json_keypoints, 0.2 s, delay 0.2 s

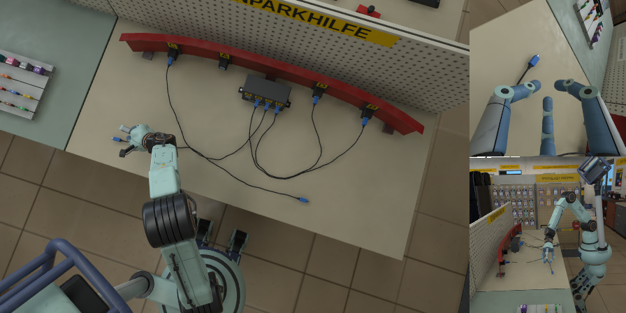R 390 431 72, 12 75 -65, 91 18 38, 27, tips 0 -21 147, 18 11 147, -18 11 147. Base. Camera 275 -9 1193, 13 4 -99, 30 -95 0
{"arm": {"points": [375.5, 341.4, 149.7, 368.9, 427.2, 62.8, 411.3, 435.6, 80.5], "thumb": [0.0, -21.5, 146.6], "index": [18.4, 10.5, 146.9], "middle": [-18.5, 10.7, 147.0]}, "base": [0.0, 0.0, 0.000]}

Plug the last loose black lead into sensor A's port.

{"arm": {"points": [364.8, 359.7, 135.8, 339.4, 435.0, 42.9, 378.9, 454.0, 59.2], "thumb": [0.0, -21.7, 146.6], "index": [18.5, 10.5, 146.8], "middle": [-18.6, 10.7, 147.0]}}
